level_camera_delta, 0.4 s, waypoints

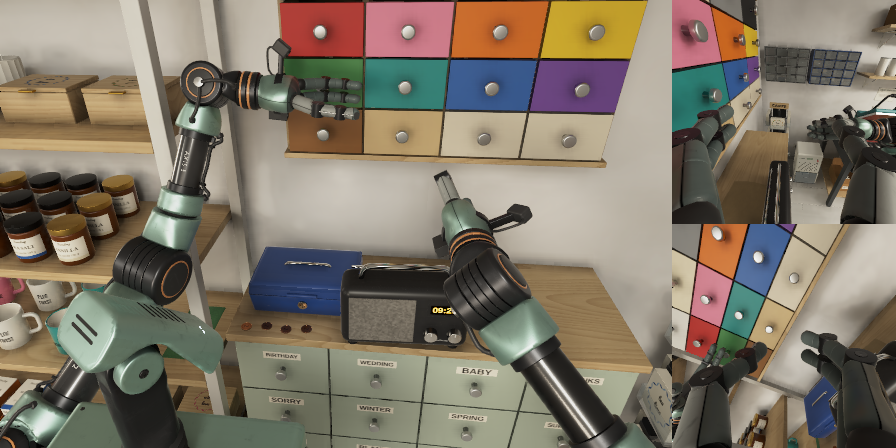R 177 323 638, 6 0 100, 50 87 -3, 37, tips 0 -28 145, 12 27 147, -12 27 147. L 21 206 743, 99 11 -7, -7 0 -100, 109, tips 0 64 146, 12 -63 147, -12 -63 147. Camera 1715, -1 50 86, 100 2 0

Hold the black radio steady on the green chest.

R501598500500500500501t500500500i500500500m500500500 L500598500500500500501t500500500i500500500m500500500
